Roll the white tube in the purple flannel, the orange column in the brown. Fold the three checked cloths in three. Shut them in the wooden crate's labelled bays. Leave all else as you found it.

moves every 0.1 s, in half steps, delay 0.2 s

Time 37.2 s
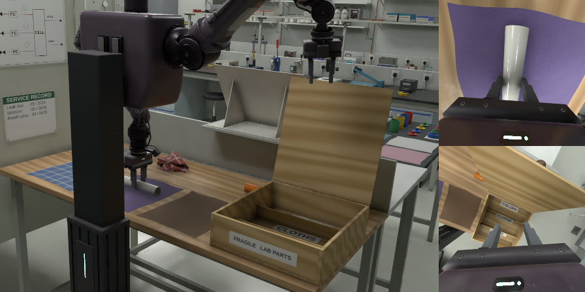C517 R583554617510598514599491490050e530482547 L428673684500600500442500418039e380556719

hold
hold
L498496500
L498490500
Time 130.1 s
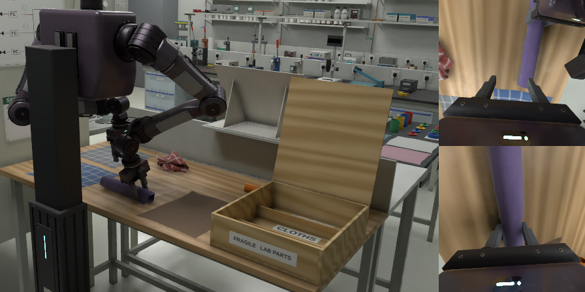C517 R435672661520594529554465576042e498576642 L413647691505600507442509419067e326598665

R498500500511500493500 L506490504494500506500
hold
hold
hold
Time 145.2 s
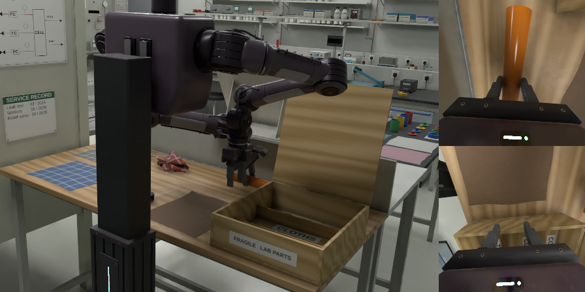C517 R520641616500600500558500581052e580545584 L535664686520595525442532425039e439594664

L424494466491496507500
L430496445489498509500
L435498431487500509500
L437498427487500509500
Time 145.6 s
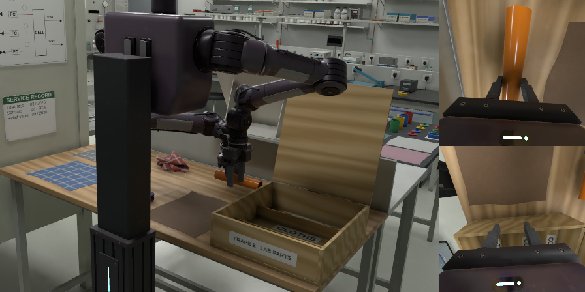C517 R520641616500600500558500581052e580545583 L519662683515597521444526421039e426599661

L437498429487500509500
L437498427487500509500
L437500427487500509500
L437500427487500507500
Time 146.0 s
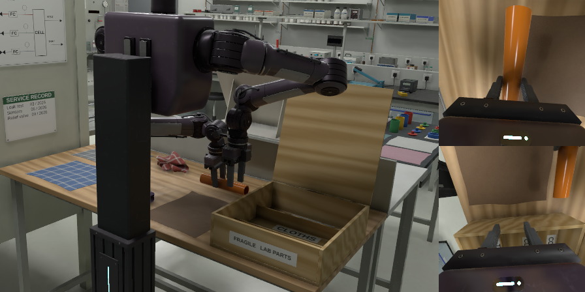C517 R520641616500600500558500581052e580545583 L506662667508599512443514419039e417603647

L439502429487500507500
L445508436489500509500
L456516449492500505500
R498500500 L470522466496500502500
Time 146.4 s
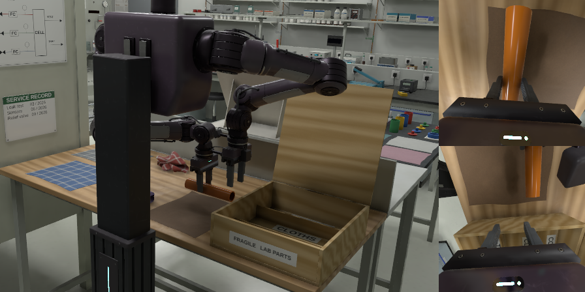C517 R520641616500600500558500581052e580545583 L492663652502600503442503418039e408604632

L482526479
L487526485
L489520489
L493512491
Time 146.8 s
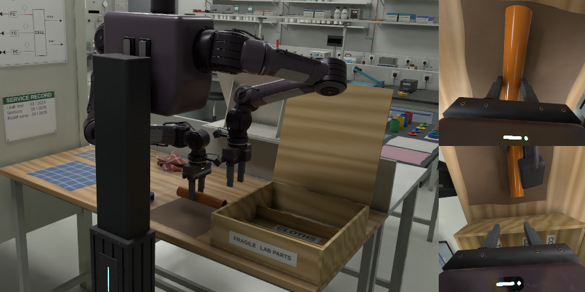C517 R520641616500600500558500581052e580545583 L486668645500600500442500418039e402603631

L496506494
hold
hold
hold
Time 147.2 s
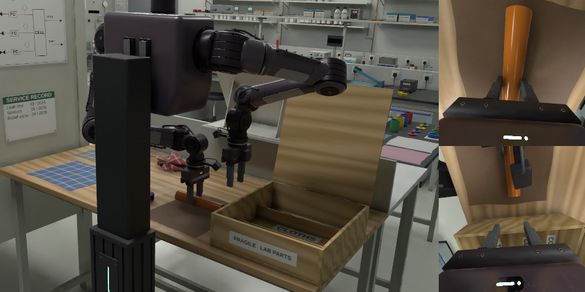C517 R520641616500600500558500581052e580545583 L485671644500600500442500418039e400603635

hold
L498502500
L498506498
L498510498
L498510498
L498504500
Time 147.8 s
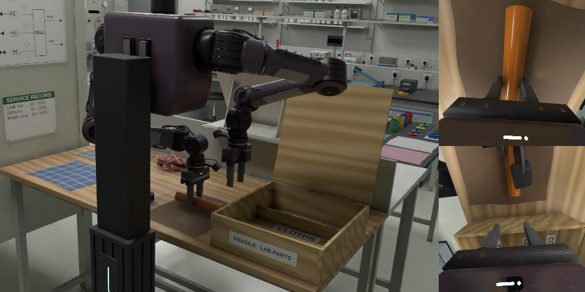C517 R520641616500600500558500581052e580545583 L485672644500600500442500418039e400603636

hold
hold
hold
L498500498500500500516
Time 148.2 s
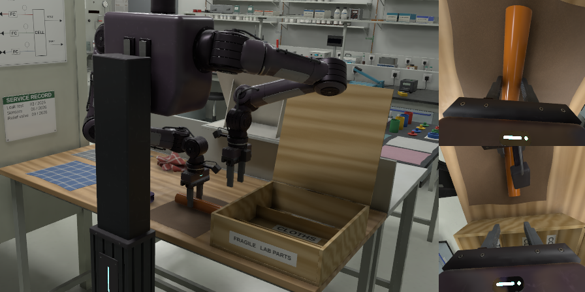C517 R520641616500600500558500581052e580545583 L485673644500600500442500418039e400603637

hold
hold
hold
hold
hold
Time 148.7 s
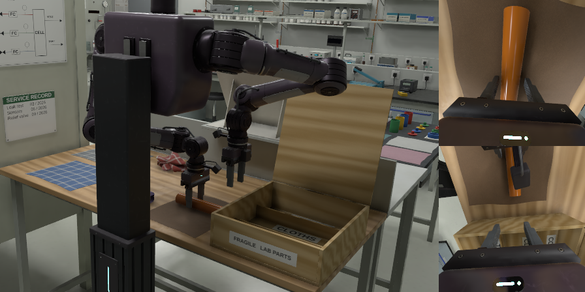C517 R520641616500600500558500581052e580545583 L485673644500600500442500418055e400603637

L498496500
L498490500
L498480500
L498468498
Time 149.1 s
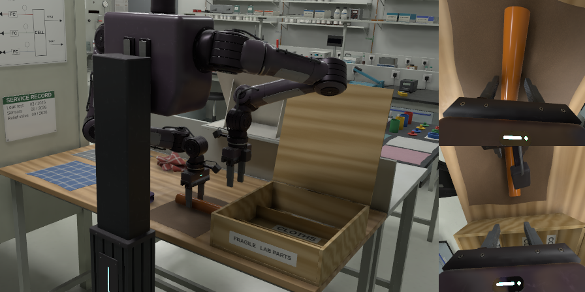C517 R520641616500600500558500581052e580545583 L485673644500600500442500418055e400603637

L498458500
L499450508
L501452518500500500496
L502460528
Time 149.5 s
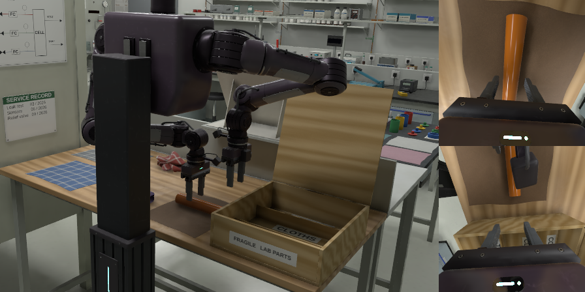C517 R520641616500600500558500581052e580545583 L486665644500600500442500418055e401603630

L502470528
L500480520500500500496
L499490510
hold
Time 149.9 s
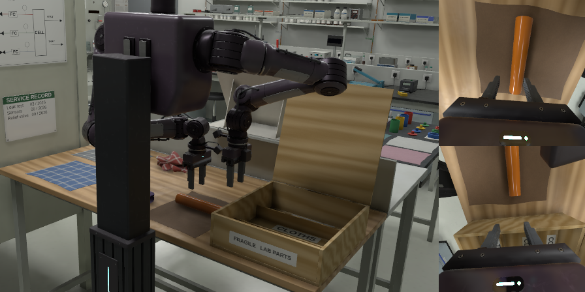C517 R520641616500600500558500581052e580545583 L486657650501600500442500418048e406603621

hold
hold
R497502508500500500497 L500500506
R497504520 L501502512500500500497
R493510540e489500539 L500506522
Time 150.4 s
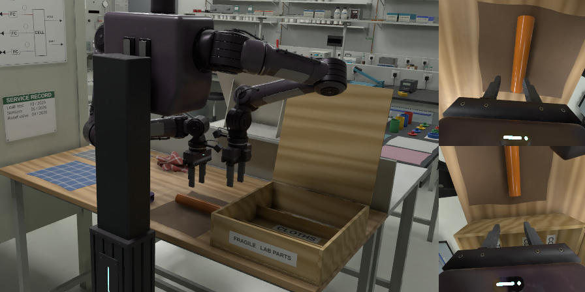C517 R520641616500600500558500581052e580545584 L486656651500600500442500418048e407603620

R492516560 L502508532
R492520576500500500497 L501510542
R490522581500500500497 L503512546
R490526581500500500497 L503516542
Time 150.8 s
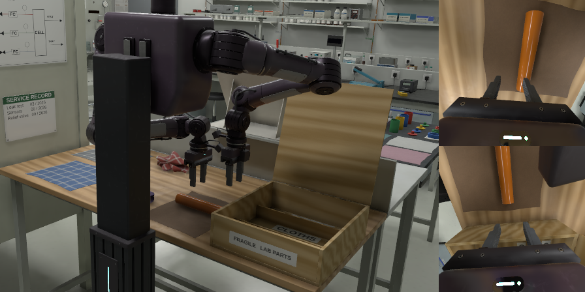C517 R519644626500600500558500581048e578545591 L487658657500600499442500418046e409604621

R492534576 L503518538
R496546558 L504524532502500500500
R497556540 L502528524
R500564522e476526520 L503532516
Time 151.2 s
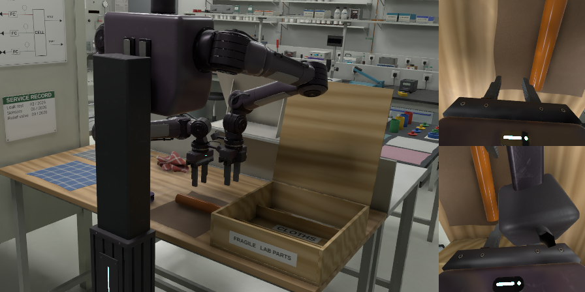C517 R518651644499600499558501581045e572550603 L489662666500600499442500418045e413604625

R501566512 L505532510
R501562508 L504530506
R502552504 L502526504
R502536504 L500520502
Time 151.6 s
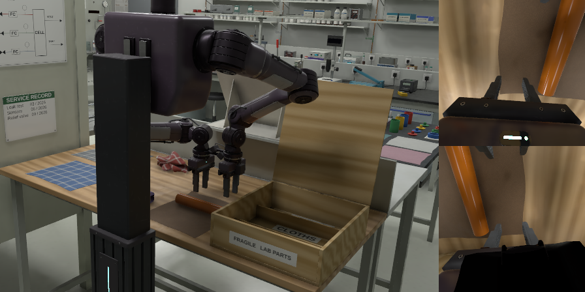C517 R518666649500600499558501581045e566556608 L490669670500600500442500419045e412605634

R500520502 L500510500
R498508500 L500504500
hold
R500500498
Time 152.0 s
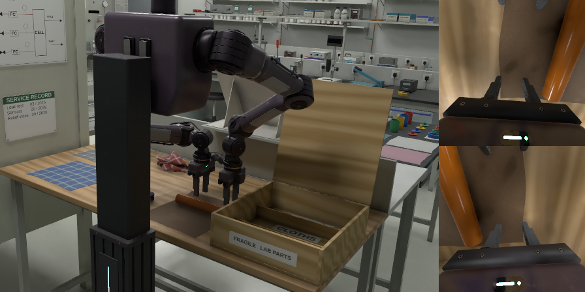C517 R518673650500600499558501581045e563561609 L490673671500600500442500418045e411604638

hold
R500498498
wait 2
R500498498 L500498498
hold
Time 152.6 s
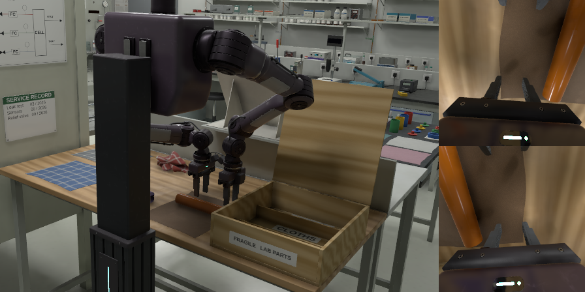C517 R518673650500600500558501581045e563561609 L490673671500600500442500418045e412604638

R500498498
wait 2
Le507500515
Le510498529
Le511496537
Le513494543
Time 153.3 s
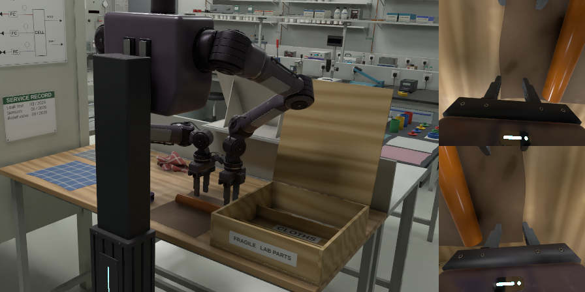C517 R519673650500600500558500581045e563561608 L490673670500600500442500418045e412604639

Le512492549
L500498498e510488555
R498498498 Le507484561
Le507480565
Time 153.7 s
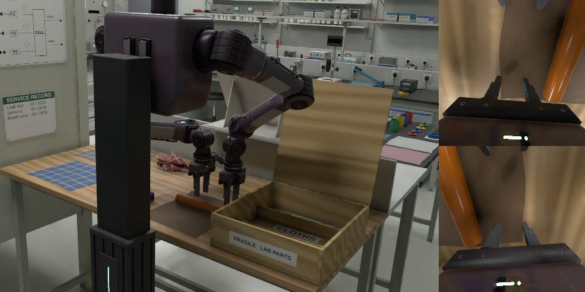C517 R519673650500600500558501581045e563561608 L490673671500600500442500419045e413603648

Le507476567
Le507470567
Le509468567
Le511464565
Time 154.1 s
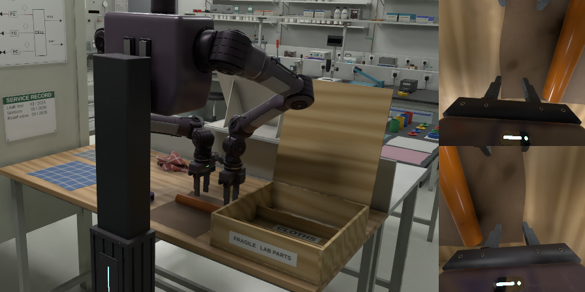C517 R519673650500600500558501581045e563561608 L491673671500600500442501418045e414599662

Le515462561
Le518458557
Le522456556
Le524454552
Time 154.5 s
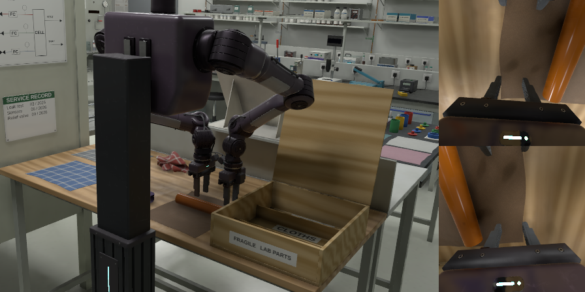C517 R518673650500600500558501581045e563561608 L491673671500600500442500418045e416591676

Le526452548
Le531450544
L498498498e535448539
Le537448535
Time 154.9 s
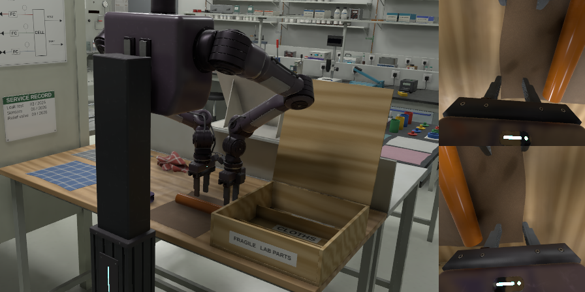C517 R519673650500600500558501581045e563561608 L491673671500600500442500418045e421581687

Le540448531
Le544446525
Le543448519
hold
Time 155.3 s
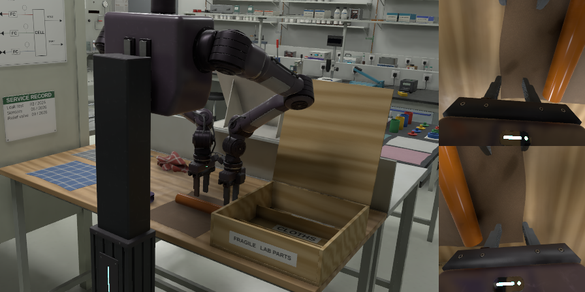C517 R518673650500600500558501581045e563561608 L490673671500600500442500418045e429570695

L498500498
hold
hold
hold
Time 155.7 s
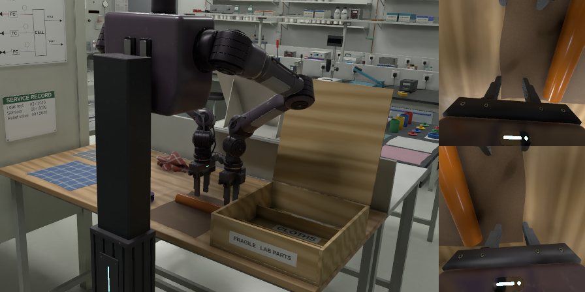C517 R519673650500600500558501581045e563561608 L491673671500600500442500418045e434563698

R500500498
R500504498 L498502498
R498508498 L498508498
R498510498 L498512498
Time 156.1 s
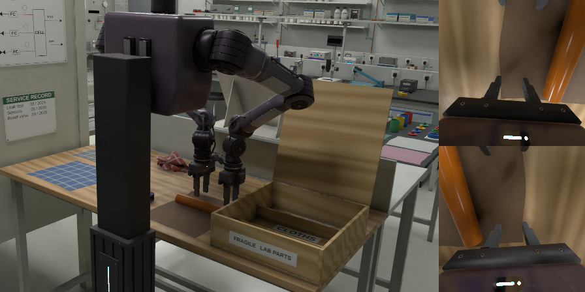C517 R519673650500600500558500581045e563561608 L490673671500600500442500418045e434563698

R500512498 L500512500
R500512498 L500510500
R498508498 L500508498
R498504500 Le508498499
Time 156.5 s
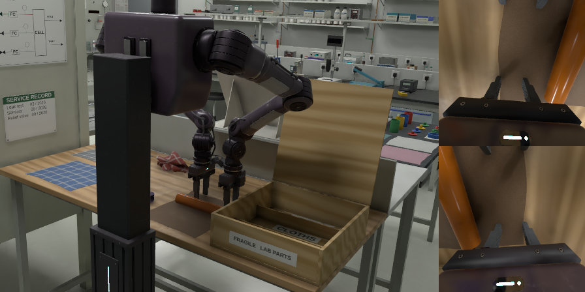C517 R519676650500600500558501581045e562562608 L490676671500600500442500419045e434564697

L498500498
L498502498500500500497
L498502498500500500496
L498502498500500500509
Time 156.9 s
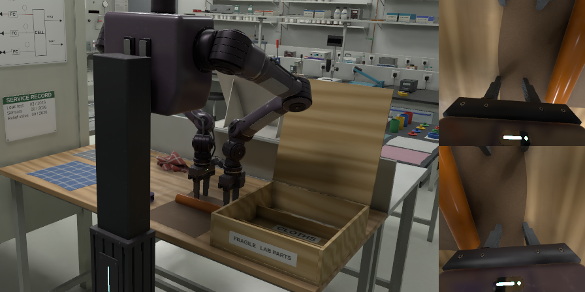C517 R519677650500600500558500581045e562563609 L490677671500600500442500419045e435564697

hold
hold
hold
hold
R498500498500500500494 L498502498500500500493
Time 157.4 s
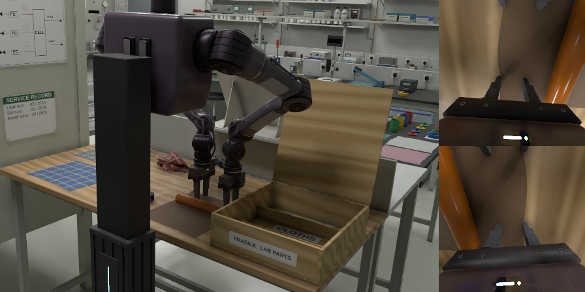C517 R519677650500600500558500581045e562563609 L490677670500600500442500419044e435564697

R498500496 L496502498
R496500494500500500492 L496502496500500500492
R496500494 L494502494
R496500494500500500492 L494502494500500500492
R496500494 L494502494
R496500494500500500493 L494502496500500500495
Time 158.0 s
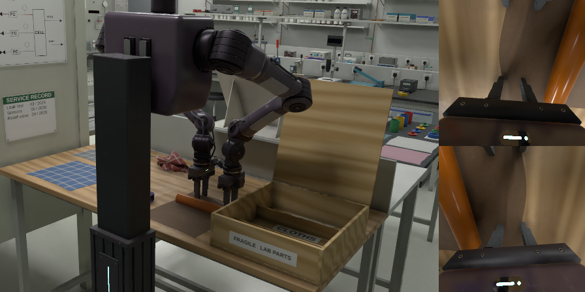C517 R518677650500600500558500581037e562563608 L490677670500600500442500419036e435564697

R496500494 L492502495500500500492
R496500494500500500496 L492502495500500500495
R496500494500500500492 L494502494500500500492
R496500494 L494502494
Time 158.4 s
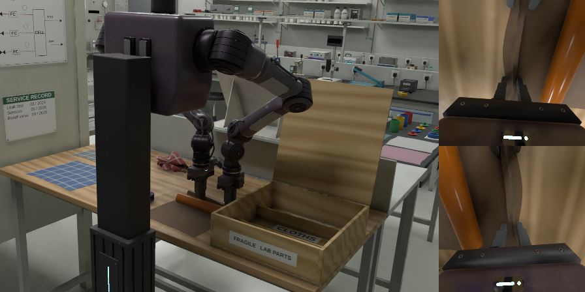C517 R518677649500600500558500581023e562563608 L490677669501600500442500419020e434565697

R496500494500500500495 L494502494500500502497
R496500494 L494502494
R496500494500500500497 L494502494500500500497
R494500494 L492502493
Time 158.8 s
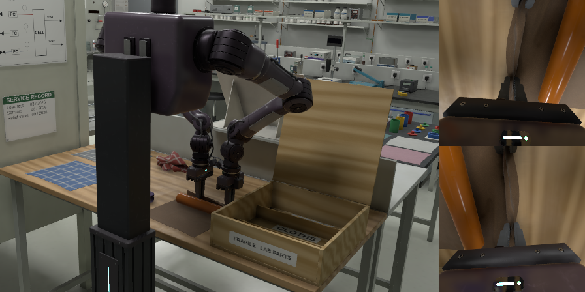C517 R517677648500600500558500581009e562563608 L489677668500600500442500419009e434565697

R494500496500500500497 L492502493500500500497
R496500496 L492502493
R496500494 L494502494
R496500494 L494502494
